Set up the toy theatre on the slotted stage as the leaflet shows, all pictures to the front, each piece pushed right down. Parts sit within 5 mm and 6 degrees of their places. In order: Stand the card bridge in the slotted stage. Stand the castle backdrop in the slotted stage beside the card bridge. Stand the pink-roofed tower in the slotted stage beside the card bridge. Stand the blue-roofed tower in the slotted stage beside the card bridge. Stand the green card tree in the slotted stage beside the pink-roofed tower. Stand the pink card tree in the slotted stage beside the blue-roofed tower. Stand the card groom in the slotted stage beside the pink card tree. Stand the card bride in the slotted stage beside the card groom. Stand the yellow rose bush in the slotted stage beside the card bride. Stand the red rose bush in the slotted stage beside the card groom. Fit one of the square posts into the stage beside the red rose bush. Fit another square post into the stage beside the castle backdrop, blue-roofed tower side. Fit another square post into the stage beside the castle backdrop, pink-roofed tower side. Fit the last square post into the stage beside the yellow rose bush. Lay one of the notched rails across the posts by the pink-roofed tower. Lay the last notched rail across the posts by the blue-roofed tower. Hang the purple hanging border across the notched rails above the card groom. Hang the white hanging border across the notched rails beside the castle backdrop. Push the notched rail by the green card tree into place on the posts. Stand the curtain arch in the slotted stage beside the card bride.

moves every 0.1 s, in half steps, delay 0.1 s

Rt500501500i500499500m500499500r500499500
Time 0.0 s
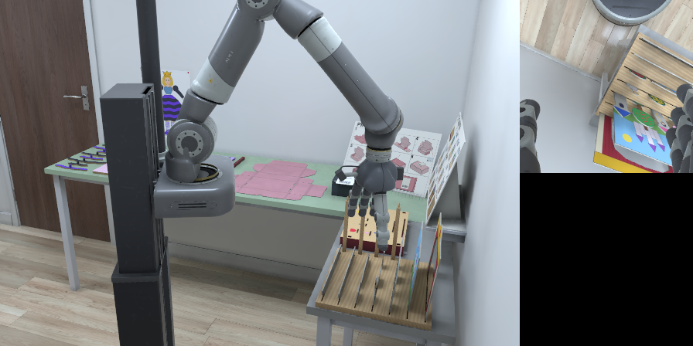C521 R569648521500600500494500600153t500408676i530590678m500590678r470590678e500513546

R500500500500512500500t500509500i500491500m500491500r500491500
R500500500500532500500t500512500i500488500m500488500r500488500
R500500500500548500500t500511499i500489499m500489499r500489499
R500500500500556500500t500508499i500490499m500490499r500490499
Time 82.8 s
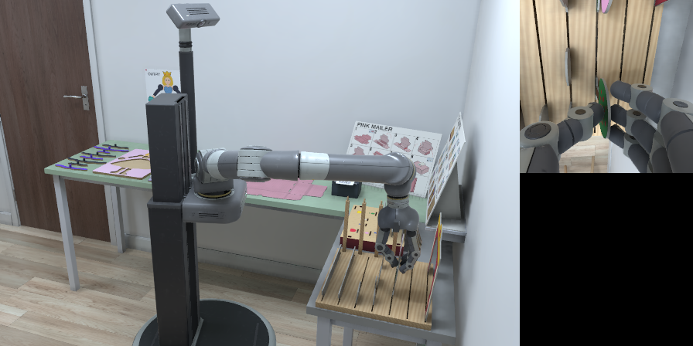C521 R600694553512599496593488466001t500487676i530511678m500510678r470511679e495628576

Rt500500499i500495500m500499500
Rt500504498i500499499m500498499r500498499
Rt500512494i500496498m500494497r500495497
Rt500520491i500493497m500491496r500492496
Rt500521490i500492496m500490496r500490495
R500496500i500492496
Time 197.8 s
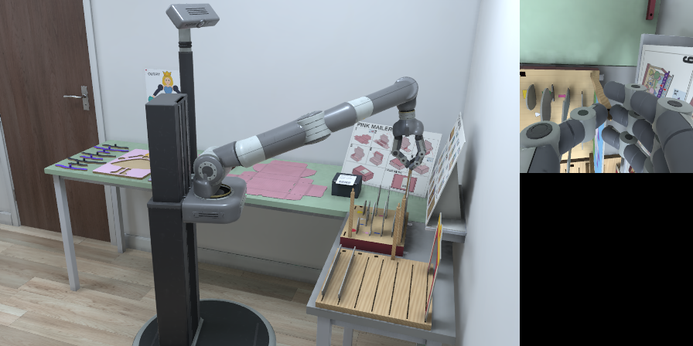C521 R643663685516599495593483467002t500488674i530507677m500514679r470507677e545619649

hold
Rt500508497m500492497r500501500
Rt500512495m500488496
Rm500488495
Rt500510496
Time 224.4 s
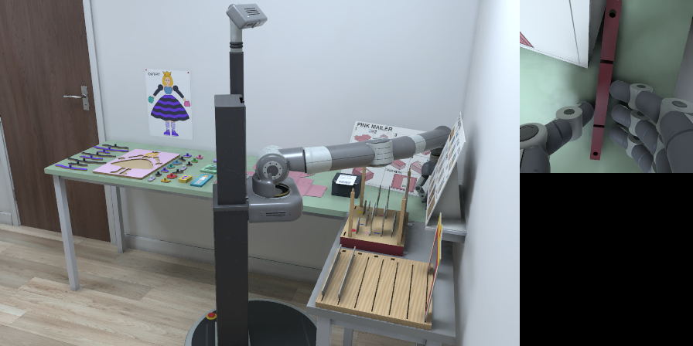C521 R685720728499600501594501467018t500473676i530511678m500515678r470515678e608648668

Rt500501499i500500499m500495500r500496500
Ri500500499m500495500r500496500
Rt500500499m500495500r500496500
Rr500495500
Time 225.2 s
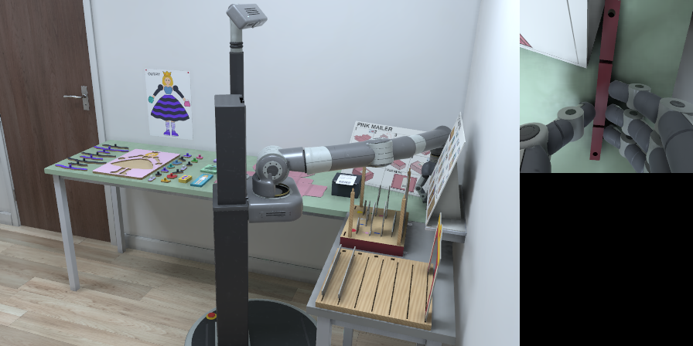C521 R686720728500600500594500466009t500477675i530510678m500509678r470507677e608648668

Ri500489496m500489496
Rt500518493
hold
R502504499
hold
R502504499
R504504499
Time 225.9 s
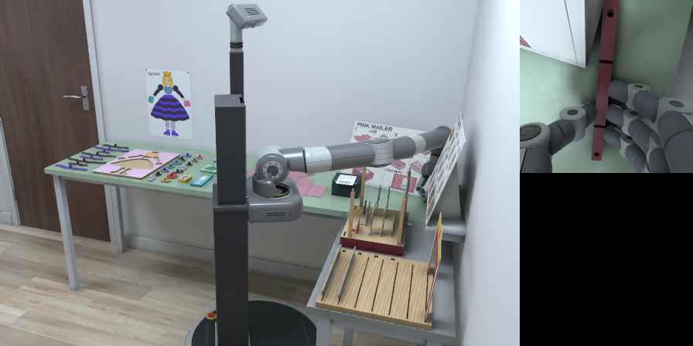C521 R686720728500600500594500466009t500477675i530510678m500508678r470507677e608648668

hold
hold
R504504499
hold
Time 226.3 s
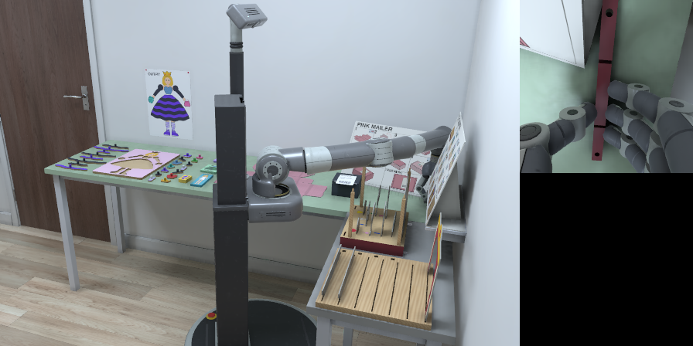C521 R686720728500600500594500466008t500477675i530509678m500508678r470508677e608648668

R504504499
hold
R504504499
hold
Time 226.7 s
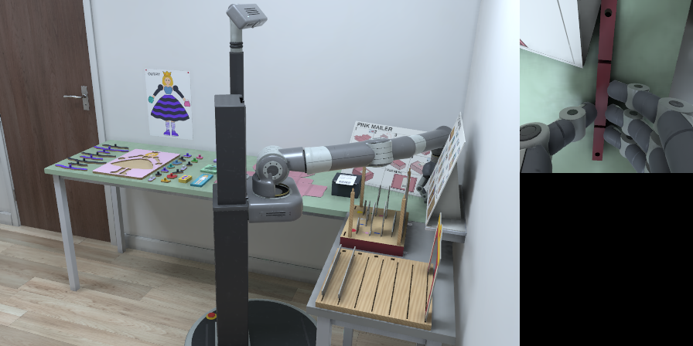C521 R687720728500600500594500467008t500477675i530509678m500508678r470508677e607648669

R503504497
R505504496
hold
R504504499
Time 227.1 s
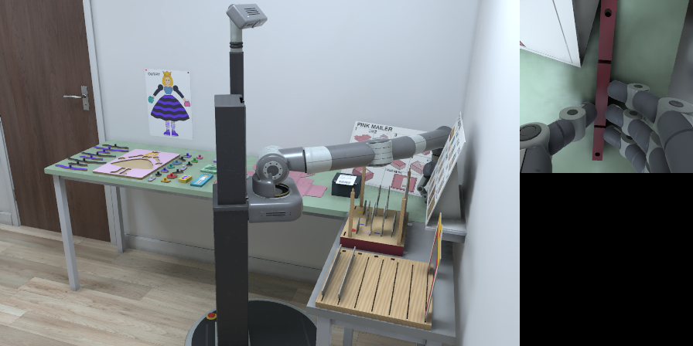C521 R687720727500600500594500467008t500477675i530509678m500508678r470508677e607648669

hold
R504504499
R506504498
hold
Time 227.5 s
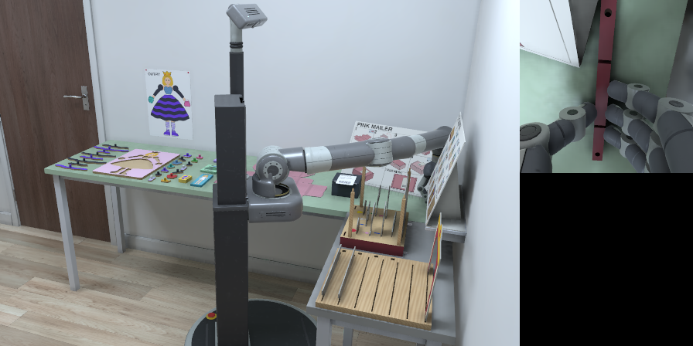C521 R688720727500600500594500467008t500477675i530509678m500508678r470508677e607648670

hold
hold
R501490496
R501472491
R500458489
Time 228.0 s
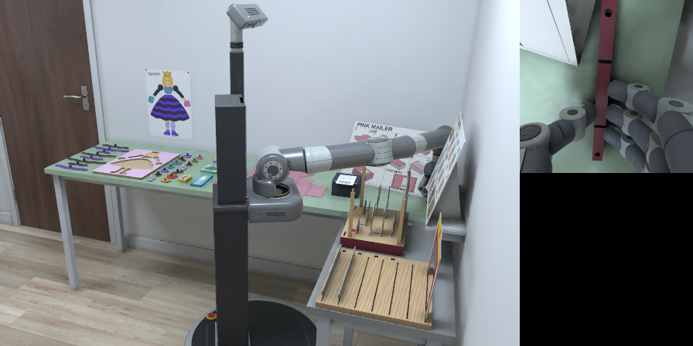C521 R688716726500600500594500467009t500477675i530509678m500508678r470508677e607646669

R499450492e499480498
R500434494
R498418494
R496406495
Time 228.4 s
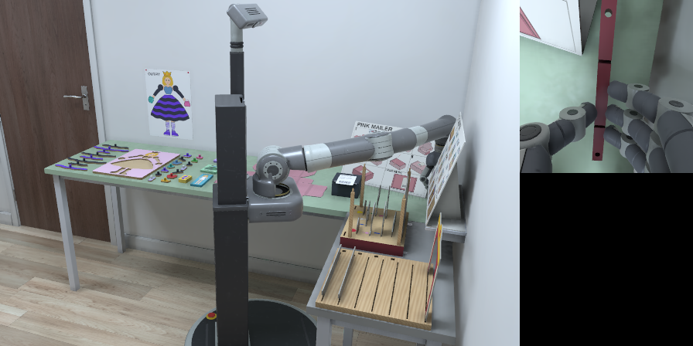C521 R688700725500600500594500467009t500477675i530509678m500508678r470508677e606639669

R497406497
R492414496
R487428498e491468510
R487450500498494501500e494482506
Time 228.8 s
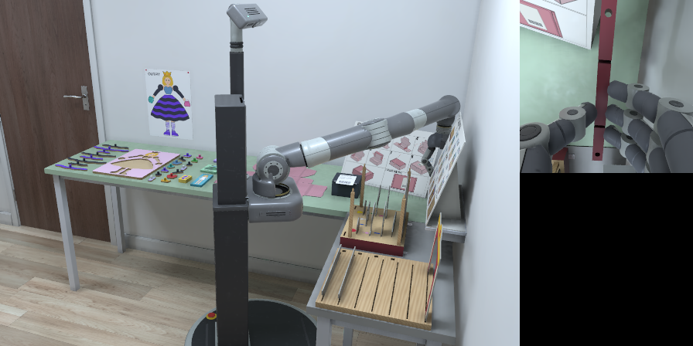C521 R686683724500600500594500467009t500477675i530509678m500508678r470508677e603629672

R490472502498484501500i500489495m500489494e496486501
R492480501501474502500e493486498
R491478499501468502500e493488498
R489478500500466500500
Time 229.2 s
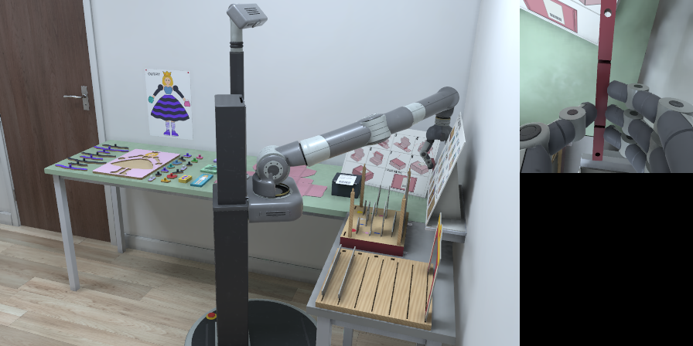C521 R684677724500600500599500488009t500477675i530509678m500508677r470508677e602626671

R488480502500464500500
R487478500500462500500
R487478500500462500500
R485478501500464500500
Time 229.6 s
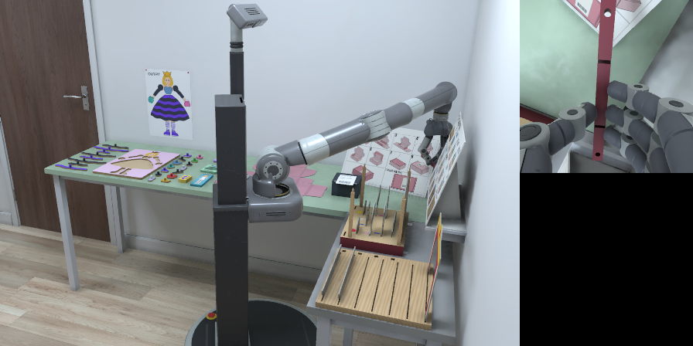C521 R681673725500600500599500517009t500477675i530509678m500508677r470508677e601622669

R484480502500464500500
R484478502500464500500
R484478504501464502500
R482480504501464502500
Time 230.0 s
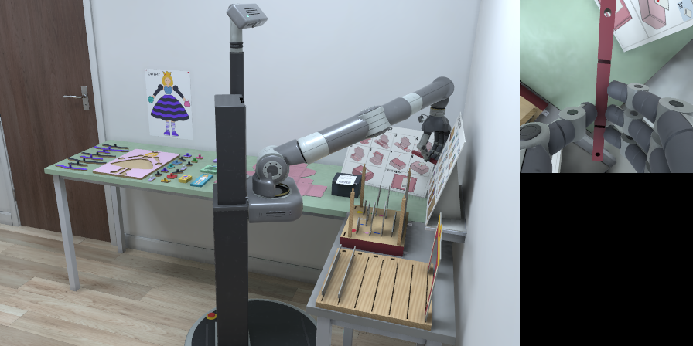C521 R678669725500600500591500541009t500477675i530509678m500508677r470508677e600618668

R482480502500464500500e496488489
R483480500500464500500e497490491
R484480502500462500500e494486494
R482478504498462501500e490484497
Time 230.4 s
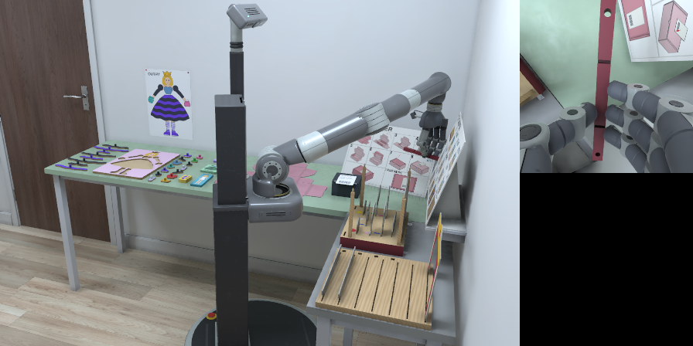C521 R674664726500600500576500565009t500477675i530509678m500508677r470508677e598615665

R482478502498464501500
R484480502501464502500
R484480502501464502500
R484480502500464500500
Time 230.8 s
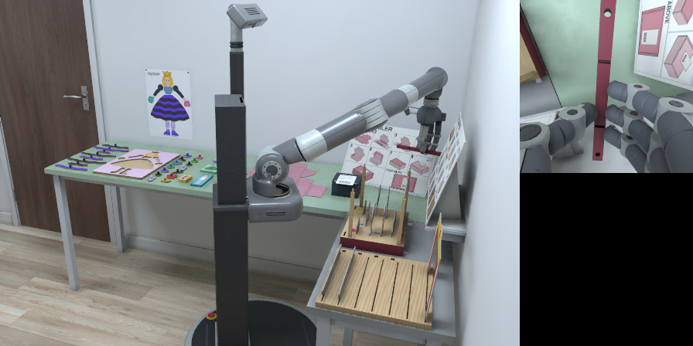C521 R670659726500600500554500584009t500477675i530509678m500508677r470508677e596611665

R484480502500464500500
R484480502500466500500
R484482504500468500500e495492493
R489486504500476500500
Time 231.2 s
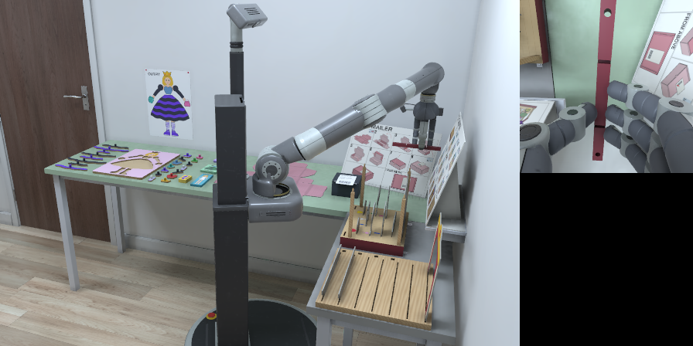C521 R666655727500600500527500596009t500477675i530509678m500508677r470508677e594608663

R494490500501484502500
hold
R498498501500498500500
hold
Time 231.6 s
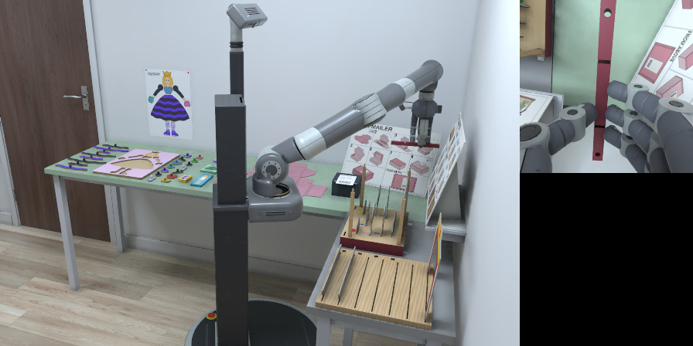C521 R666654727500600500522500598009t500477675i530509678m500508677r470508677e594607663

hold
B499500500
B493500496
B481500490
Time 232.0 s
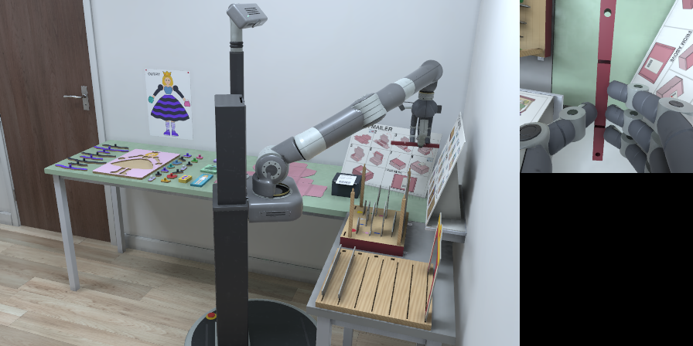C521 R664654726499600500523500597009t500477675i530509678m500508677r470508677e593607663

B467501483
B455501477
R499498496 B447501474
B442502472
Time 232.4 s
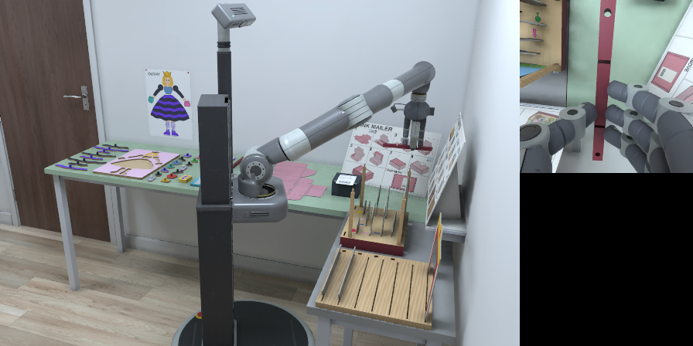C521 R650654715499600500529500596009t500477675i530509678m500508677r470508677e574607655

B441502470
B442502473
B447501476
B455501480
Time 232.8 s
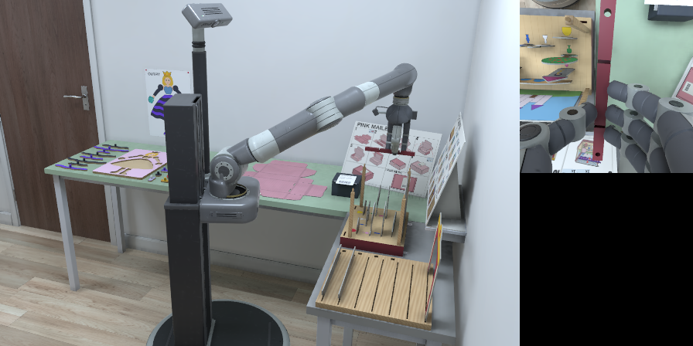C521 R626654699500600500538500593009t500477675i530509678m500508677r470508677e548607647

B466501483
B480500490
R503502501 B493500497
hold
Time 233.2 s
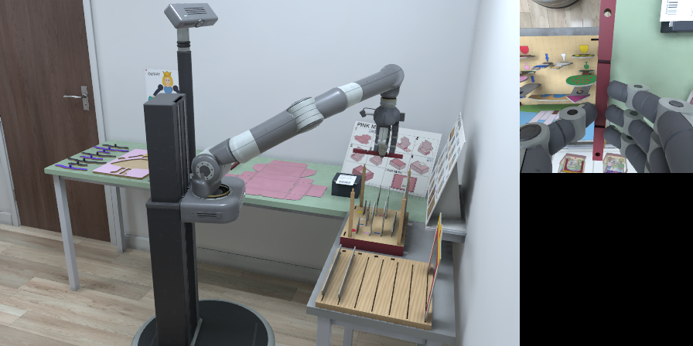C521 R619654695500600500540500592009t500477675i530509678m500508677r470508677e537607645

hold
hold
hold
hold
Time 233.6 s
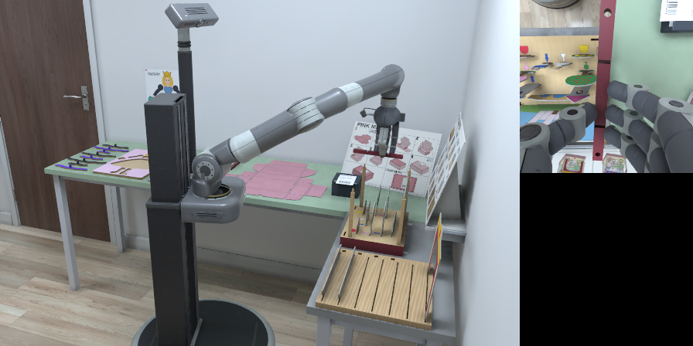C521 R620654694500600500540500592009t500477675i530509678m500508677r470508677e538607645

hold
R500496500
R500484500
R500474500
R503478498
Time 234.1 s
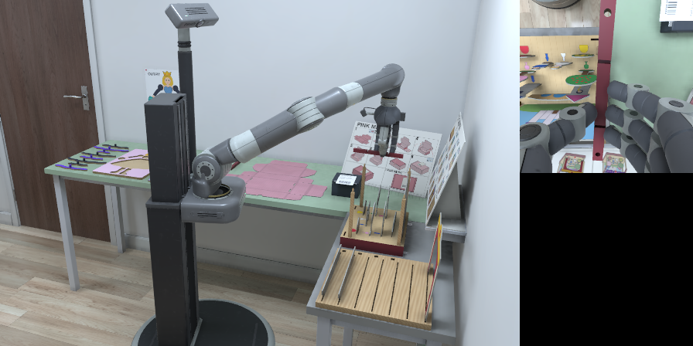C521 R620651694500600500540500592009t500477675i530509678m500508677r470508677e537606647

R511492496500498500500
R527514491500492500500
R539530487498486501500
R541536487498488501500
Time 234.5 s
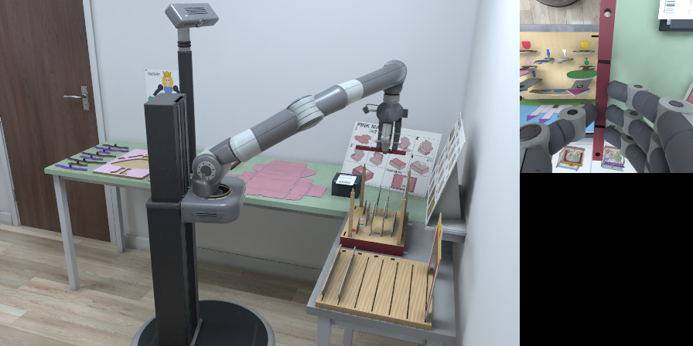C521 R625653692499600500535500594009t500477675i530509678m500508677r470508677e540609652

R533534490500492500500
R519532493
R505528497
R500516500
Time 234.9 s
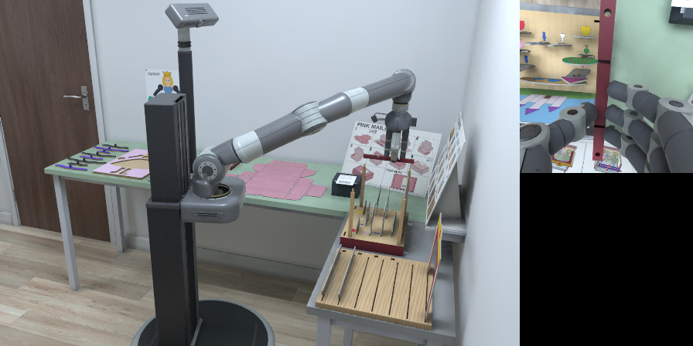C521 R630660691499600500531500595009t500477675i530509678m500508677r470508677e542614653

hold
R500500500
hold
R497500499499500498500
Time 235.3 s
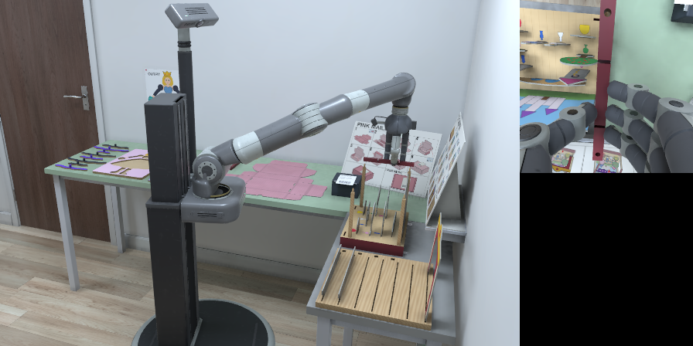C521 R630661691499600500531500595009t500477675i530509678m500508677r470508677e542614653

R495504499500500496500
R489506497500500493500e492496451
R491508496
R496508500501500497500
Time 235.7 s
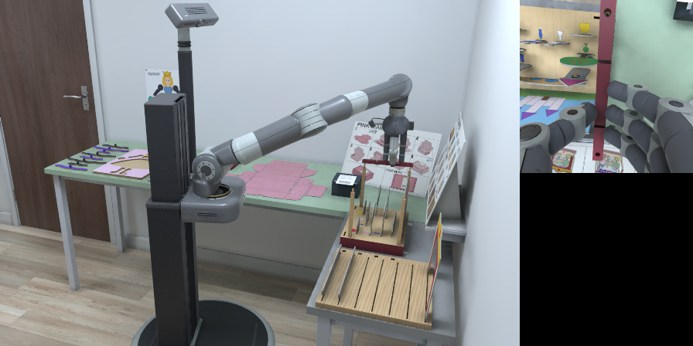C521 R628662690503600499531500595009t500477675i530509678m500508677r470508677e541613645

R499510503501500497500
R500508500498500497500
R501504497499500498500
R502504499
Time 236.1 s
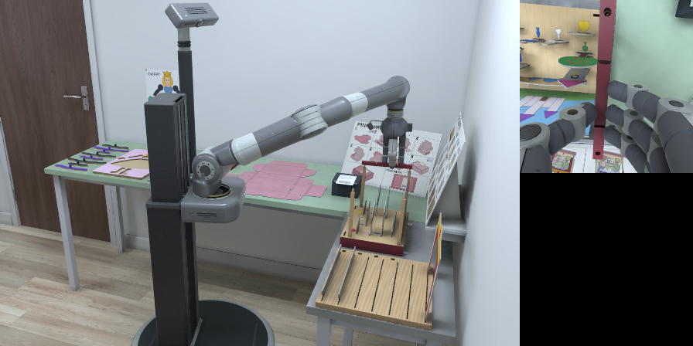C521 R628664691505600499531499595008t500477675i530509677m500508677r470508677e541613644

R503506498501500502500
R502508499502500503500
R501510502501500506500
R502512499501500506500
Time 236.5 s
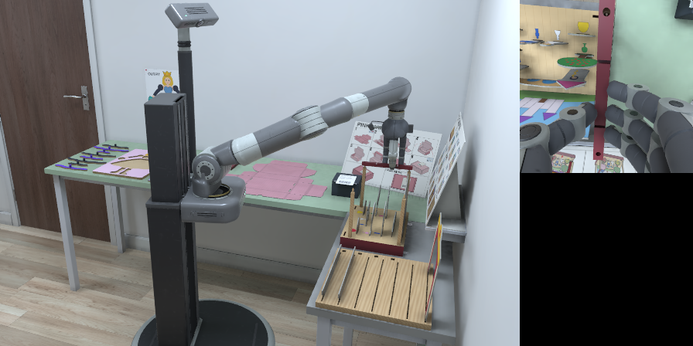C521 R628665691502600500532499595008t500477675i530509677m500508677r470508677e542614645

R502516499
R499516498
R500514500
hold
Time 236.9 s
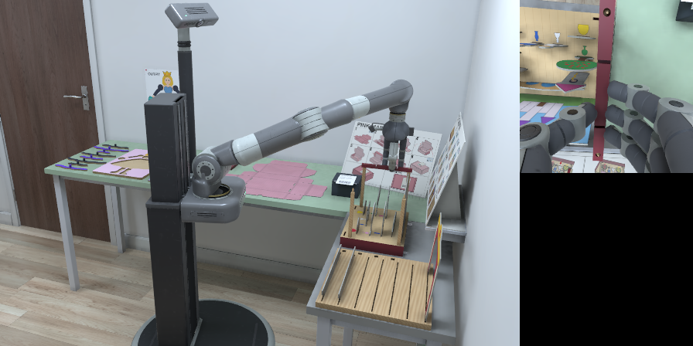C521 R629667691501600500532499595008t500477675i530509677m500508677r470508677e542615645

Rm500490496r500492497
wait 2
R500510500
R500516500
hold
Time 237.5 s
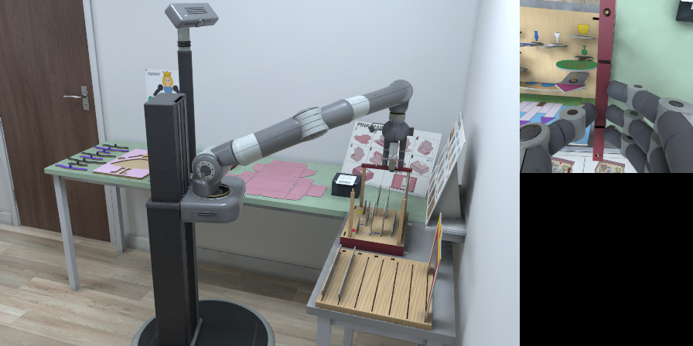C521 R628667691501600500532499595008t500477675i530509677m500508677r470508677e542615645

hold
Rt500513496i500492497m500492497r500494498
Rt500505499i500497499m500497499r500498499
Rt500499500i500501500m500501500r500501500
Rt500498500i500502500m500502500r500502500
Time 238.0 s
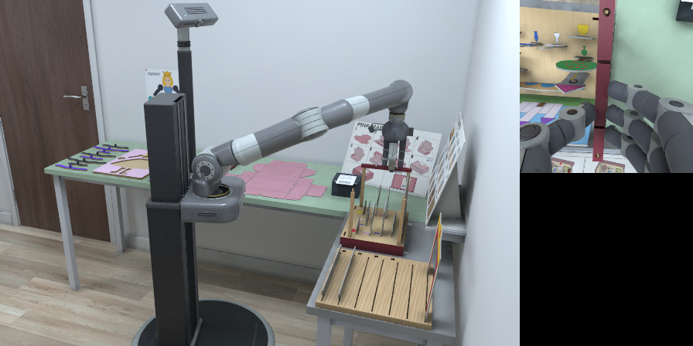C521 R628669691501600500532500595011t500475676i530510678m500509678r470509677e542616645

Rt500497500i500503500m500503500r500503500
Rt500496500i500504500m500504500r500504500
Rt500490499i500516500m500516500r500516500
Rt500493500r500515501
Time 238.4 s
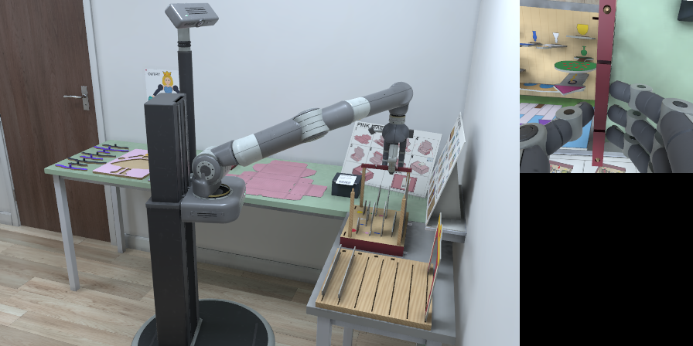C521 R629669691500600500531499595022t500471676i530516678m500515677r470515677e542616644

Rt500498500r500512501
Rt500503501m500505501
Rt500504500
Rt500503500
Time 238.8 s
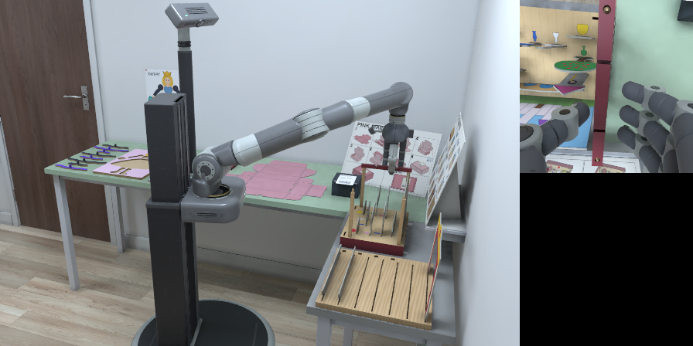C521 R629669691500600501531499595034t500470676i530527678m500527678r470526678e542616644

hold
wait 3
R501500502
hold
hold
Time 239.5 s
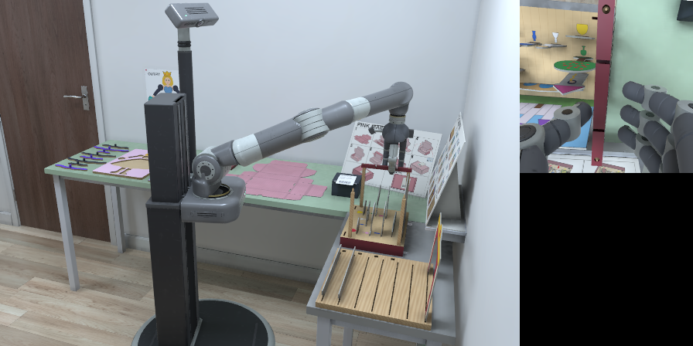C521 R629669691500600501531499595033t500471676i530527678m500527678r470526678e542616645

hold
R499482498t500499500i500501500m500501499r500502500
R498464501
R496460505m500501500
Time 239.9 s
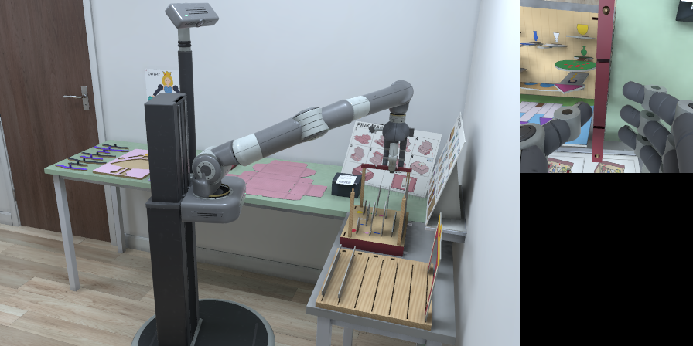C521 R628664691501600501531499595035t500470676i530528678m500528678r470528678e542614646

R491470508
R475482524500504500500
R455490543500506500500e490488483
R438492560500508500500e488486479
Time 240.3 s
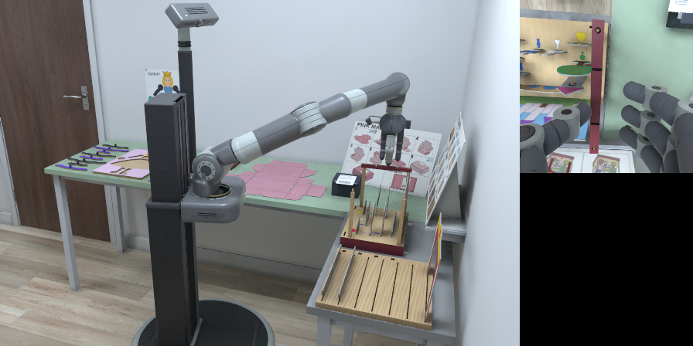C521 R623660697501600501534499594035t500470676i530528678m500528678r470528678e540611646

R427494569500510500500e485482483
R421492575500510500500e488484491
R419494576501512502500e492486498
R421498575501514502500e495490503
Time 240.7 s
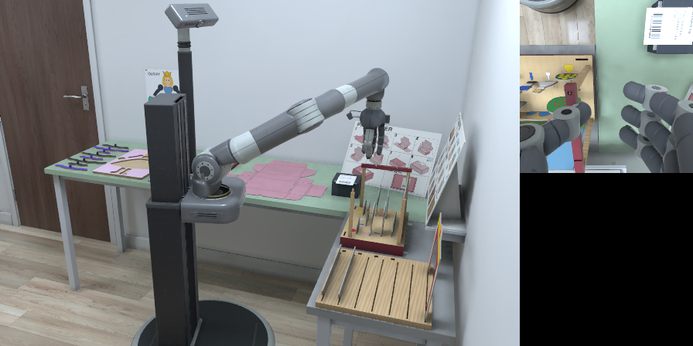C521 R604659715501600500543499590035t500470676i530528678m500528678r470528678e537607643

R421500575501516502500e499494510
R422500576501518502500e502496515
R422500576501520502500e503498521
R421504575501522502500e505502525
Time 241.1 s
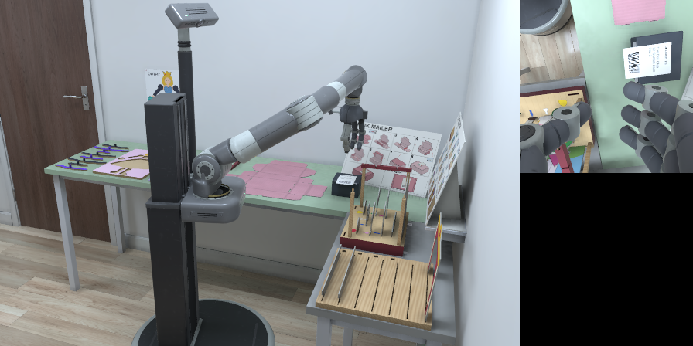C521 R588659730501600500554499584035t500470676i530528678m500528678r470528678e537606646

R421504575501524502500e506502529
R423504574501526502500e506504534
R423506574501528502500e507506540
R422508576500530500500e506506545
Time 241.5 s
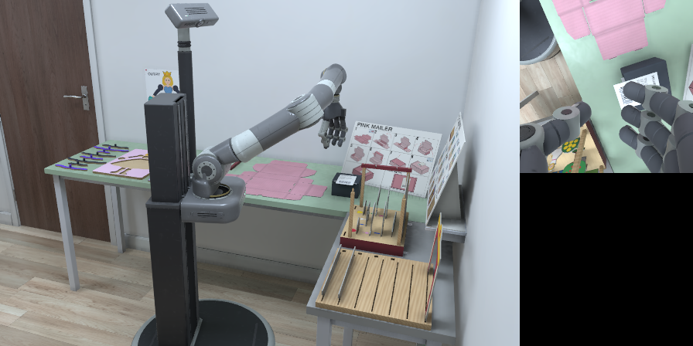C521 R568660749501600500572500569035t500470676i530528678m500528678r470528678e538606654

R422508576500532500500e504506551
R421508575501534502500e505510553
R421508575503534501500e505510555
R423508574503534501500e501510560
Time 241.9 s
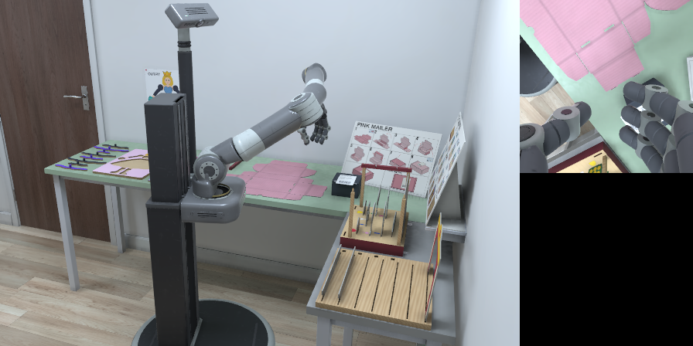C521 R551662766501600500587499548035t500470676i530528678m500528678r470528678e539608667

R421508575501534502500e497512567
R423510574500534500500e495512570
R424510575502534499500e492512572
R421512575503534501500e487514573
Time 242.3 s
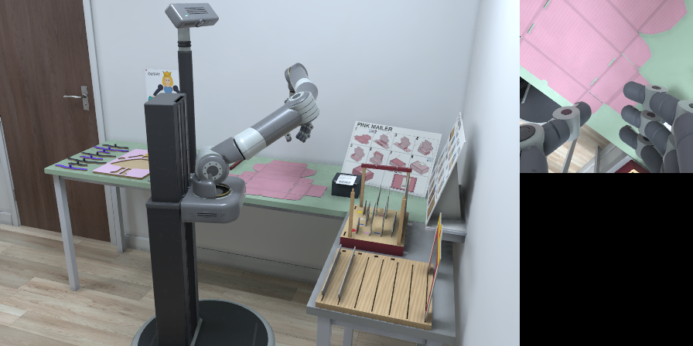C521 R535664781501600500596499527035t500470676i530528678m500528678r470528678e537610683

R423512574501532502500e482516576
R423512574500530500500e477516579
R423514574502530499500e473516576
R421518575503528501500e469520577
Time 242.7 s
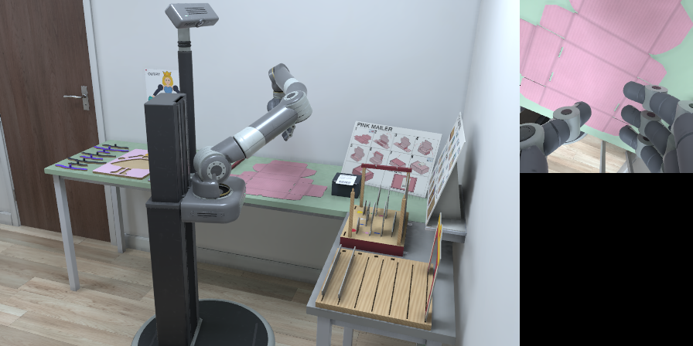C521 R518667797501600499600499502035t500470676i530528678m500528678r470528678e532613701

R423520574503524501500e464522577
R423520574502522499500e460522577
R424522573502520499500
R424528573503518501500
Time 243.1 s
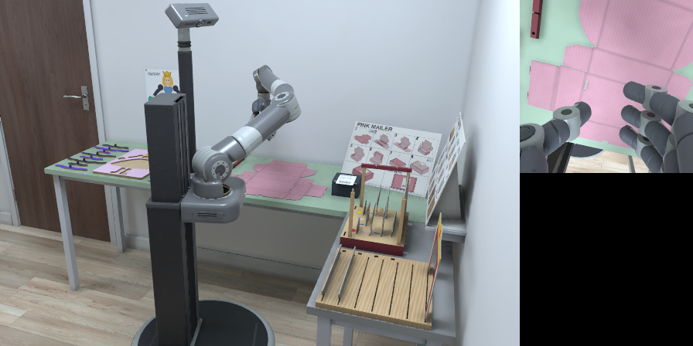C521 R500672814500600499599499484035t500470676i530528678m500528678r470528678e522618719

R426532571503516501500
R427538569502512499500e441534570
R429542568502510499500e437540567
R432552566503510501500
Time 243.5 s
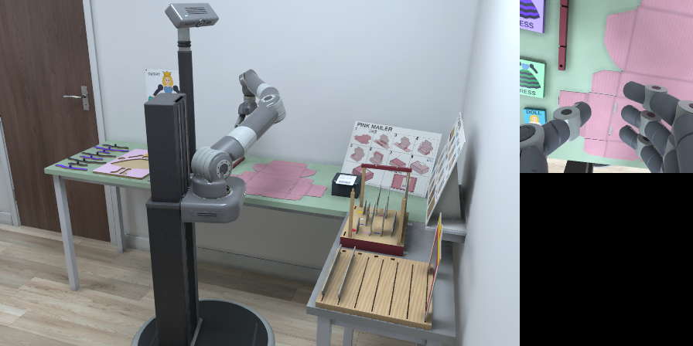C521 R482682832500600499596500473035t500470676i530528678m500528678r470528678e508625735

R437560563503510501500
R441568558502508499500
R445574553502506499500
R457580542
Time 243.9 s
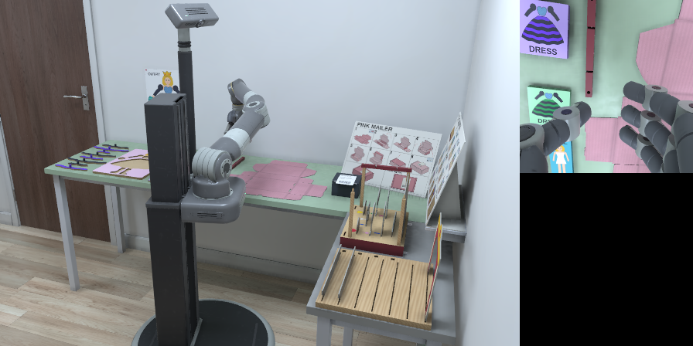C521 R469698844500600499594499467035t500470676i530528678m500528678r470528678e492635747

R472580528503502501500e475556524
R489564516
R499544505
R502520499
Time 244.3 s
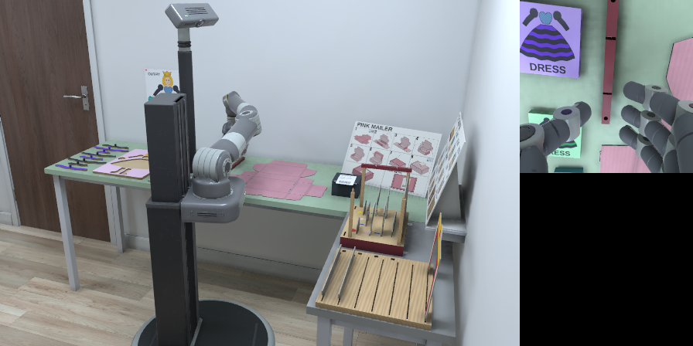C521 R466710847500600500594500466035t500470676i530528678m500528678r470528678e488644751

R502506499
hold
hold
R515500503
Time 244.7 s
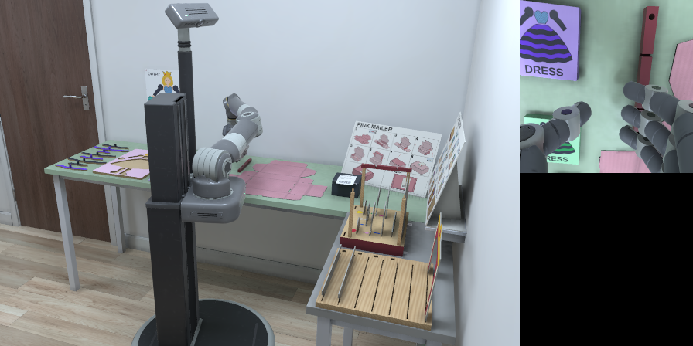C521 R466711847500600500594500467035t500470676i530528678m500528678r470528678e489644751

R534502506500498500500
R546504508500496500500
R552504509500494500500
R546504508
